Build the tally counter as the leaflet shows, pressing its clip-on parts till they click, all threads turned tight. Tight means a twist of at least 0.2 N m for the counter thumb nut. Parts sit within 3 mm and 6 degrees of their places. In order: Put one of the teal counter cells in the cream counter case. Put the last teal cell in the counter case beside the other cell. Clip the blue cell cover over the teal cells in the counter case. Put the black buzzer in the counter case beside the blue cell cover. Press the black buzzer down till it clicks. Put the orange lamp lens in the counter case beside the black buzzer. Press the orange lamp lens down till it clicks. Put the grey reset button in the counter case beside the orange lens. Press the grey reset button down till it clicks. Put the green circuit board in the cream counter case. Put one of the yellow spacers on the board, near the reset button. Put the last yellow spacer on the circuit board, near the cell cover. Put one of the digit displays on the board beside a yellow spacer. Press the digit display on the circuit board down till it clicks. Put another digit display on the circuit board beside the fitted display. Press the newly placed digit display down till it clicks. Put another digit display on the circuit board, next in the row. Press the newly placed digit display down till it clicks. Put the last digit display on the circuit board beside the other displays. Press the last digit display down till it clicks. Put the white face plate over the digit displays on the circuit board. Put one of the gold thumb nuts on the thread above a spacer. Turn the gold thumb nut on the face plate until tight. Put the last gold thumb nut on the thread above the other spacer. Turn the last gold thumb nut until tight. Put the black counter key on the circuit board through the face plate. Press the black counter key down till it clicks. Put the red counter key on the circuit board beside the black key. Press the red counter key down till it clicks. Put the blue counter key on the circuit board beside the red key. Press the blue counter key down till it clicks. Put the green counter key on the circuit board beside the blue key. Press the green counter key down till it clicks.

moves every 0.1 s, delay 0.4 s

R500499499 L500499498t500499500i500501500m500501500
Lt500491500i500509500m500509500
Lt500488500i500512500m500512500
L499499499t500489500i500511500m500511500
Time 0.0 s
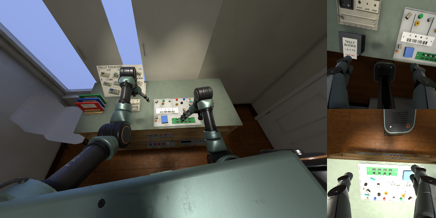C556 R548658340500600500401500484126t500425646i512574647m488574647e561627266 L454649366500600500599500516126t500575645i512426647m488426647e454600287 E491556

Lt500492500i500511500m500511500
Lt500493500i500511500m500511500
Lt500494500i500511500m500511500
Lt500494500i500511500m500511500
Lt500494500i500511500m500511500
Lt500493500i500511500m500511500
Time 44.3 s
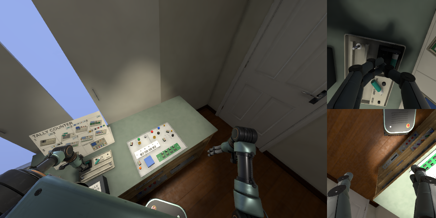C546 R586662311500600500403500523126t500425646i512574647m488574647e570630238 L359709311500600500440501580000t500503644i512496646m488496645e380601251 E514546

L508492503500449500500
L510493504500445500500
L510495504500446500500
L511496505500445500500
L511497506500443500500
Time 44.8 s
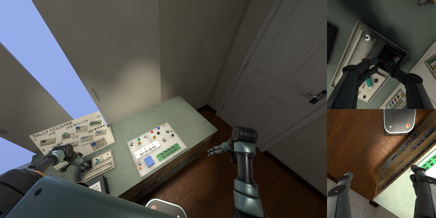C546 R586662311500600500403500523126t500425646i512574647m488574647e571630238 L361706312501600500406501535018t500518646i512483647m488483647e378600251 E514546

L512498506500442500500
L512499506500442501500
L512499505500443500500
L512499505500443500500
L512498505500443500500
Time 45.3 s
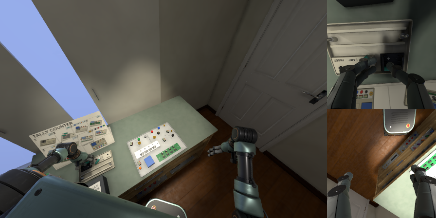C546 R586662311500600500403500523126t500425646i512574647m488574647e570630238 L366705315501600500418500442021t500520646i512481647m488481647e379600251 E514546

L512498506500443500500
L512499506500443500500
L511499505500443500500
L510499504500443500500
L509499503500446500500
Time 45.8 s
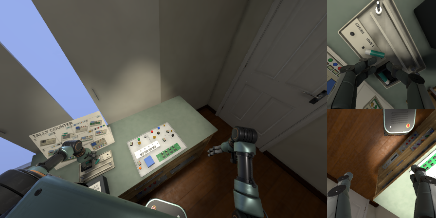C546 R586662311500600500403500523126t500425646i512574647m488574647e570630238 L372705318500600500495500400021t500520646i512481647m488481647e381603252 E514546

L507499502500454500500
L505498501500465500500
L503498501500477500500
L502499500500488501500
L501499499500495501500
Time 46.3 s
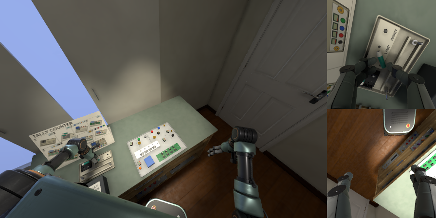C546 R586662311500600500403500523126t500425646i512574647m488574647e570630238 L377705321500600500583500445022t500520646i512481647m488481647e383606253 E514546

hold
hold
hold
hold
hold
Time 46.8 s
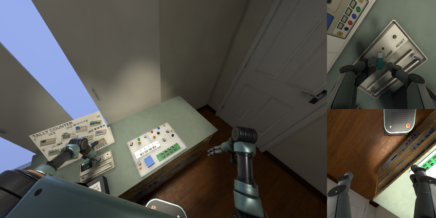C546 R586662311500600500403500523126t500425646i512574647m488574647e570630238 L378705321500600500594500465022t500520646i512481647m488481647e384606253 E514546

hold
L501498500
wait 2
L501499498
hold
L501499499
L501502500501499499500
L502506500
L501511499
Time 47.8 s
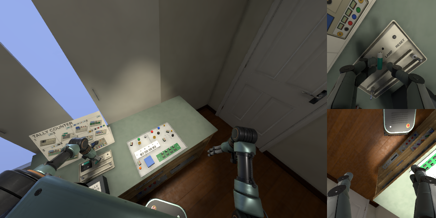C546 R586662311500600500403500523126t500425646i512574647m488574647e570630238 L378705321500600500594500465022t500520646i512481647m488481647e384606253 E514546

L501513499
L500512499
L501509499t500496500i500504500m500504500
L501505499t500494500i500505500m500506500
L501502499t500494500i500505500m500506500
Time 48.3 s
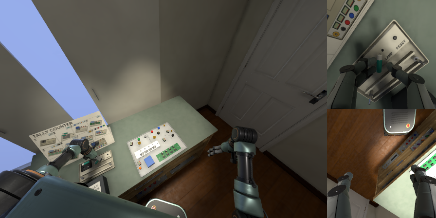C546 R586662311500600500403500523126t500425646i512574647m488574647e570630238 L378709322501600500594499466022t500520646i512481647m488481647e387609254 E514546

L501502498500499500500t500494500i500505500m500506500
Lt500494500i500505500m500506500
L500503499t500497499i500502499m500502499
Lt500491496i500507497m500507497
Lt500486493i500511495m500511495
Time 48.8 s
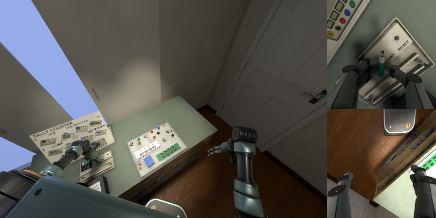C546 R586662312500600500403500523126t500425646i512574647m488574647e570630239 L378712322501600500594500466012t500515646i512485647m488486647e388611255 E514546

L499502498t500484492i500512495m500513495
L500499498t500484493i500513495
L500494498
L500488498
L500482499
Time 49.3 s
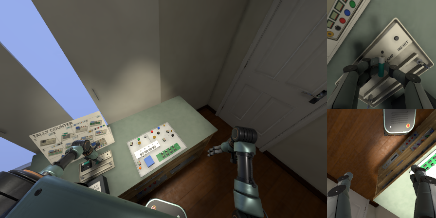C546 R586662312500600500403500523126t500425646i512574647m488574647e570630239 L378712322501600500594499467008t500513645i512487646m488487646e389611256 E514546

L501480498
L501479498
L501483499
L500489500
hold
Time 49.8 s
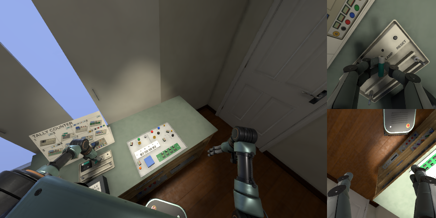C546 R586662311500600500403500523126t500425646i512574647m488574647e570630238 L378707322501600500594500467008t500512645i512487646m488487647e386608254 E514546

hold
L501498499
hold
hold
hold
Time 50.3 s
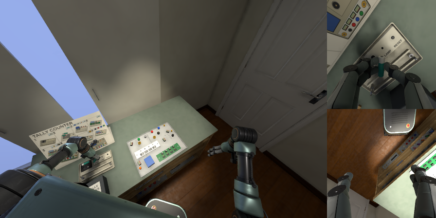C546 R586662311500600500403500523126t500425646i512574647m488574647e570630238 L378701322501600500594500467008t500512645i512487646m488487647e381603252 E514546

L495501496500505500500
L489504492500512500500
L479507487500520501500
L472510482500527501500
L469511481501531500500
L472510483501531500500
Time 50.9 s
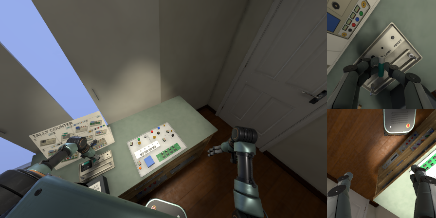C546 R586662311500600500403500523126t500425646i512574647m488574647e570630238 L377702321501600500593499463008t500512645i512487646m488487647e381603252 E514546

L478507487500527501500
L483505489500522501500
L489503493500516500500
L494502495500509500500
L498500498500504501500
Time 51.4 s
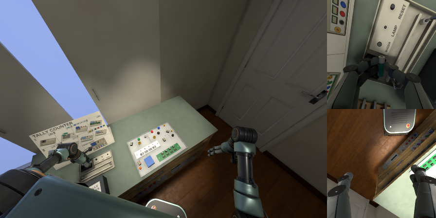C546 R586662311500600500403500523126t500425646i512574647m488574647e571630238 L363707313500600500565500424008t500512645i512487646m488487647e380601251 E514546

L500499498
hold
hold
hold
L501499499500500499500
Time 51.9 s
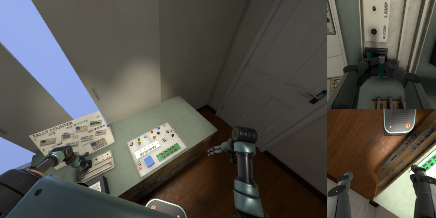C546 R586662311500600500403500523126t500425646i512574647m488574647e571630238 L359709311500600500548500412008t500512645i512487646m488487647e380601251 E514546

L501501499
L501502499
L502503499
L501505499
L501508499
L501507499
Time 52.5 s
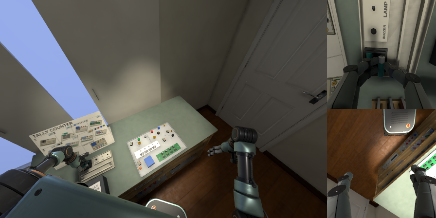C546 R586662311500600500403500523126t500425646i512574647m488574647e570630238 L359710311500600500549500413008t500512645i512487646m488487647e380602252 E514546

L501505499
L501505499
L501507498
hold
hold
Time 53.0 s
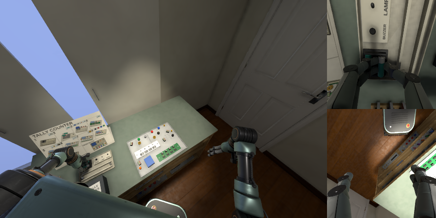C546 R586662312500600500403500523126t500425646i512574647m488574647e570630238 L359712311500600500548500413008t500513645i512487646m488487647e382605253 E514546

hold
hold
hold
L500505497
hold
